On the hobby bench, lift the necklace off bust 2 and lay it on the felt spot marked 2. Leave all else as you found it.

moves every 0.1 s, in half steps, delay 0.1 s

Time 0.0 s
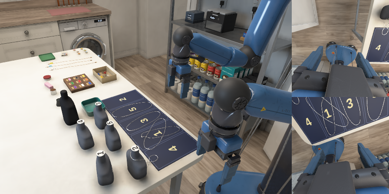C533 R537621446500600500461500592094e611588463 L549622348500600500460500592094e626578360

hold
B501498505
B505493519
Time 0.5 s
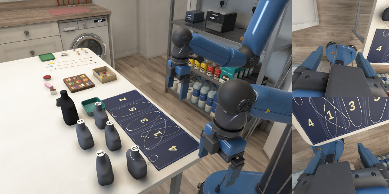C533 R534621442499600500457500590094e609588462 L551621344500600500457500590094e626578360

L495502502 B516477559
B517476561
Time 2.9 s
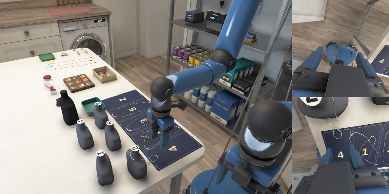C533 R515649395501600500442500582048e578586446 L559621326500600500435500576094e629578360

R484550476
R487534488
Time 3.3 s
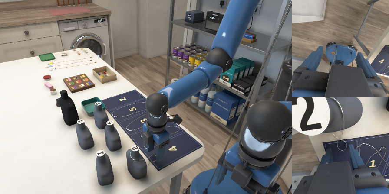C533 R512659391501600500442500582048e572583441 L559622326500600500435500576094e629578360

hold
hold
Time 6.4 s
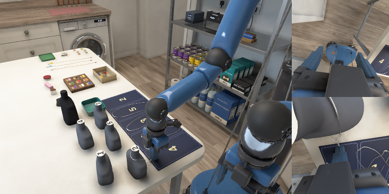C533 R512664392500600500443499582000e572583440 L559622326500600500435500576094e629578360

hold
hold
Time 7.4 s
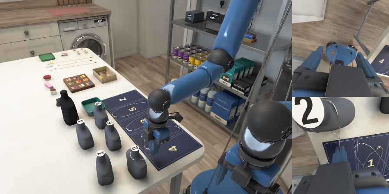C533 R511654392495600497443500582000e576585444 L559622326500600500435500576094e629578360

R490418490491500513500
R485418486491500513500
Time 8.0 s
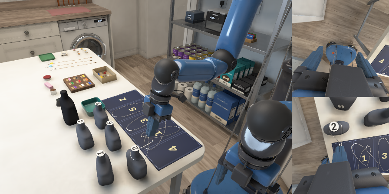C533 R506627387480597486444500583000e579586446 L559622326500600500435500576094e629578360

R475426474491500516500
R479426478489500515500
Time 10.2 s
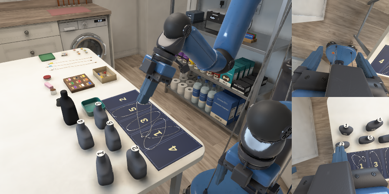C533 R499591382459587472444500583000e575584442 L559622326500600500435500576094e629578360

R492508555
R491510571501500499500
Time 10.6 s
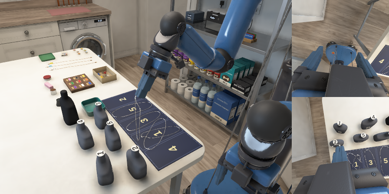C533 R498593393460587473444500583000e577585447 L559622326500600500435500576094e629578360

R483514597503502497500
R481516597503502497500
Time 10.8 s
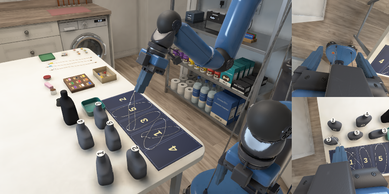C533 R497594403461588473444500583000e578586451 L559622326500600500435500576094e629578360

R478518597503500497500
R476518596503500497500
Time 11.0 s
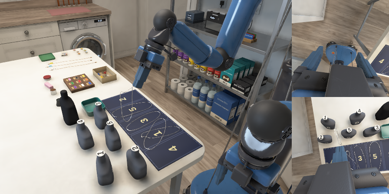C533 R494596414462589474444500583000e580587454 L559622326500600500435500576094e629578360

R472520594504502496500
R468524593504502496500
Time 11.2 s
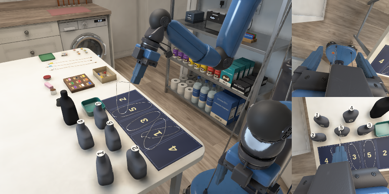C533 R492598425463589475444500583000e580587457 L559622326500600500435500576094e629578360

R462524590504500496500
R458526589505500494500
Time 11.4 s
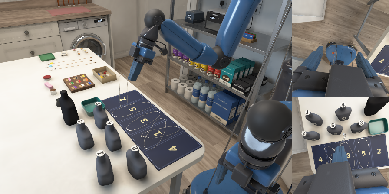C533 R489601435464590476444500583000e579587459 L559622326500600500435500576094e629578360

R456528588507502493500
R453528585505502494500
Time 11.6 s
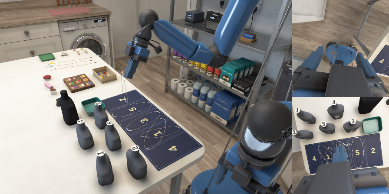C533 R484604445467591477444500583000e575586461 L559622326500600500435500576094e629578360

R450528582505502494500
R450530582505502494500
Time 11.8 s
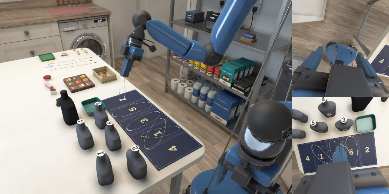C533 R479607455469593479445500583000e570585463 L559622326500600500435500576094e629578360

R449530581505502494500
R450528577505500494500
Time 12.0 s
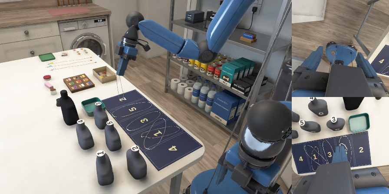C533 R473611464471594480445501584000e565583466 L559622326500600500435500576094e629578360

R454524569505500494500
R460522561504502496500
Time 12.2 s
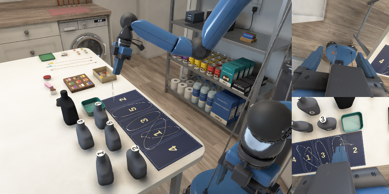C533 R468614472474595482445501583000e559580469 L559622326500600500435500576094e629578360

R469518548504502496500
R476512535
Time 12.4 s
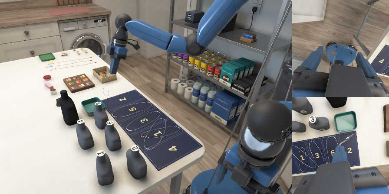C533 R464617480476596483445501584000e554577472 L559622326500600500435500576094e629578360

R485506522503500500500
R492502512
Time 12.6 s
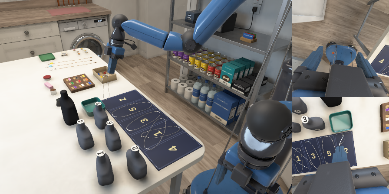C533 R461618484477596484446501584000e551575473 L559622326500600500435500576094e629578360

R497500506
hold
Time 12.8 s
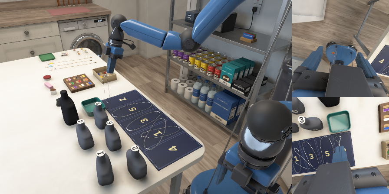C533 R460619485477596485445500584000e550574474 L559622326500600500435500576094e629578360

R500500500
hold
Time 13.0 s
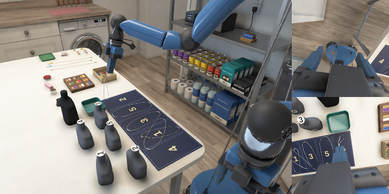C533 R460619485477596485445500584000e550574474 L559622326500600500435500576094e629578360

hold
hold
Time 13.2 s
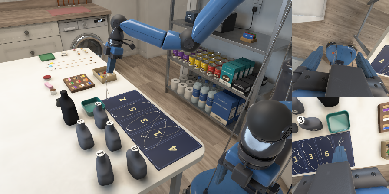C533 R460619485477596485445500584000e550574474 L559622326500600500435500576094e629578360

hold
hold
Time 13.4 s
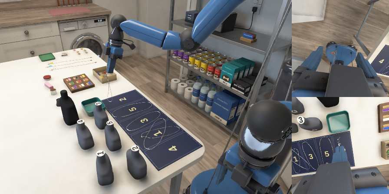C533 R460619485477596485445500584000e550574474 L559622326500600500435500576094e629578360

hold
hold
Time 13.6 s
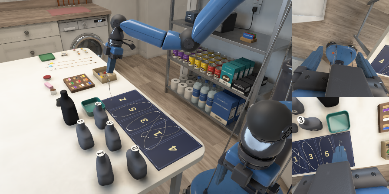C533 R460619485477596485446500584000e550574474 L559622326500600500435500576094e629578360

hold
hold
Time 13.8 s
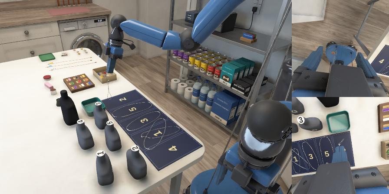C533 R460619485477596485446500584000e550574474 L559622326500600500435500576094e629578360

hold
hold
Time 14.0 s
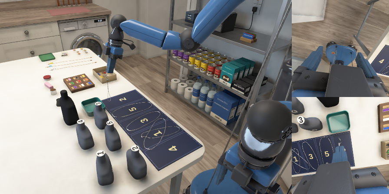C533 R460619485477596485446500584000e550574474 L559622326500600500435500576094e629578360

R500512500
R500526500501500499500
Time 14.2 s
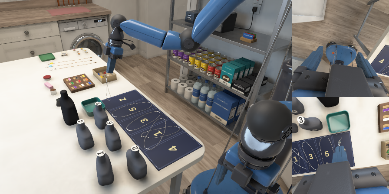C533 R460619485477596485446500584000e550574474 L559622326500600500435500576094e629578360

R499542499
R499556499503500497500
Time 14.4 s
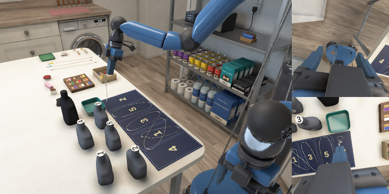C533 R460622485477596485446500584000e550574474 L559622326500600500435500576094e629578360

R499564499
R499566499501500499500
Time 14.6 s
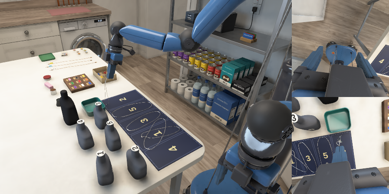C533 R459628485478597486446500584000e549574474 L559622326500600500435500576094e629578360

R500568500503502497500
R503566503503502497500
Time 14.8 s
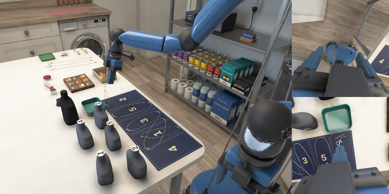C533 R459636485479597487445500584000e549574474 L559622326500600500435500576094e629578360

R510564507503500497500
R519562512503500494500
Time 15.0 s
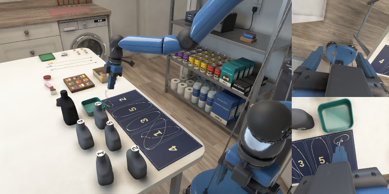C533 R459643485480597488446500584000e547573474 L559622326500600500435500576094e629578360

R529554519504500496500
R539544526504500496500
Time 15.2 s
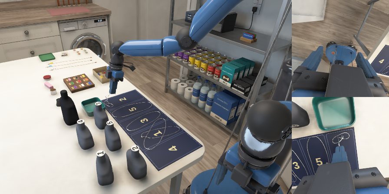C533 R461650486483598488446500584000e546572474 L559622326500600500435500576094e629578360

R546536530
R548528531503500497500
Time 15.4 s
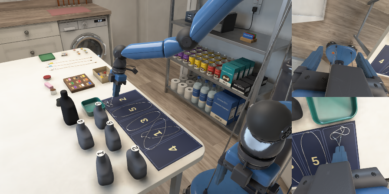C533 R465655489484598490446500584000e548573475 L559622326500600500435500576094e629578360

R546520530503500497500
R545514528503500497500
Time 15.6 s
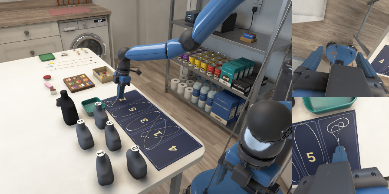C533 R470659492485598491446500584000e552575476 L559622326500600500435500576094e629578360

R545508528
R543506530501500499500
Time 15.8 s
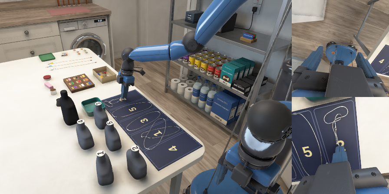C533 R476660495486599492446500584000e555577476 L559622326500600500435500576094e629578360

R545506528501500496500
R543504527
